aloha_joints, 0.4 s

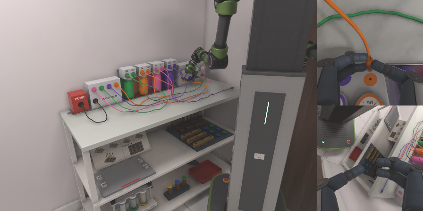R joints -19 -43 140 0 -99 -81, 169 -96 150, -13 63 -77, -11 76 64, 22, tips 0 -20 129, 12 19 131, -12 19 130. L joints 24 6 87 -42 -96 -69, 451 480 54, 16 15 -98, -70 72 0, 5, tips 0 10 126, 12 -13 130, -12 -13 131. Torso joints 758. Base. Camera -1202 175 591, 87 29 -40, 30 -95 -4
[0.427, 0.108, 1.516, -0.724, -1.668, -1.204, 0.04, 0.000, 0.010, 0.126, 0.012, -0.013, 0.130, -0.012, -0.013, 0.131, -0.335, -0.751, 2.450, 0.000, -1.728, -1.407, 0.17, 0.000, -0.020, 0.129, 0.012, 0.019, 0.131, -0.012, 0.019, 0.130, 0.758, 0.000, 0.000, 0.000]

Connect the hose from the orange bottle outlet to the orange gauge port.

[0.448, 0.161, 1.447, -0.724, -1.641, -1.209, 0.00, 0.000, -0.002, 0.119, 0.012, -0.001, 0.124, -0.012, 0.000, 0.124, -0.335, -0.751, 2.450, 0.000, -1.728, -1.407, 0.17, 0.000, -0.020, 0.129, 0.012, 0.019, 0.131, -0.012, 0.019, 0.131, 0.758, 0.000, 0.000, 0.000]
